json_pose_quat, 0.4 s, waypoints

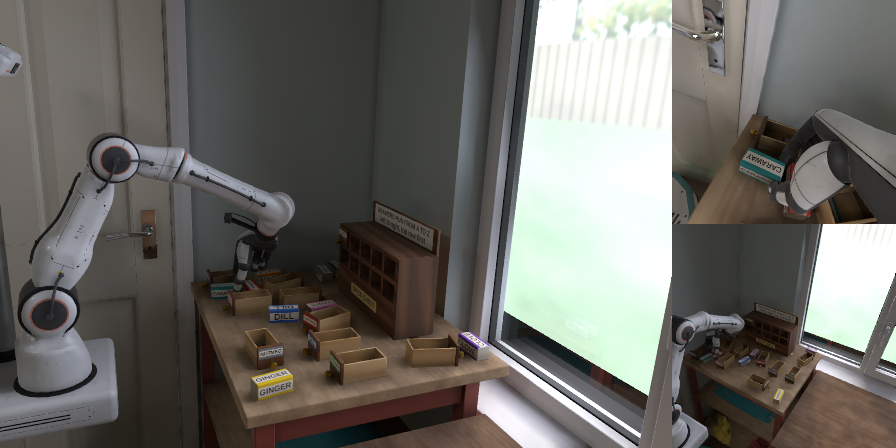R 523 190 41, -28 4 -96, 14 99 0, 18, tips 22 39 177, 22 94 178, 9 62 106, -14 57 94, -30 55 85. Base. Camera 188 -1279 600, 39 89 -25, 92 -39 3
{"arm": {"position": [0.523, 0.190, 0.041], "rotation": [0.141, -0.070, -0.988, -0.008], "gripper": 0.018, "thumb": [0.022, 0.039, 0.177], "index": [0.022, 0.094, 0.178], "middle": [0.009, 0.062, 0.106], "ring": [-0.014, 0.057, 0.094], "little": [-0.030, 0.055, 0.085]}, "base": [0.000, 0.000, 0.000]}

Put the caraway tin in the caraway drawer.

{"arm": {"position": [0.523, 0.190, 0.042], "gripper": 0.001, "thumb": [0.023, 0.053, 0.173], "index": [0.024, 0.080, 0.175], "middle": [0.009, 0.061, 0.101], "ring": [-0.014, 0.057, 0.089], "little": [-0.029, 0.055, 0.081]}}
